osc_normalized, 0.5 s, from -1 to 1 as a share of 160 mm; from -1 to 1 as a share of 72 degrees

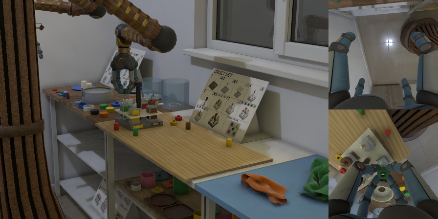R 453 87 182, 0 0 -100, -13 99 0, 29, tips 0 -24 178, 24 -1 178, 0 25 178, -25 0 177. L 111 655 309, 0 0 -100, 66 -75 0, 195, tips 0 110 179, 110 0 179, 0 -110 179, -110 0 179. Base. Camera -548 -2062 698, 48 84 -25, 87 -49 0

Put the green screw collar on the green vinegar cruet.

[-0.002, 0.000, -0.072, 0.000, 0.000, 0.000, 0.86, -0.006, 0.004, -0.002, 0.000, 0.000, 0.000, 0.000, 0.000, 0.000, 0.000, 0.000, 0.000, 0.000, 0.000, 0.000, 0.000, 0.000, 0.000, -1.00, 0.000, 0.000, 0.000, 0.000, 0.000, 0.000, 0.000, 0.000, 0.000, 0.000, 0.000, 0.000, 0.000, 0.000, 0.000]
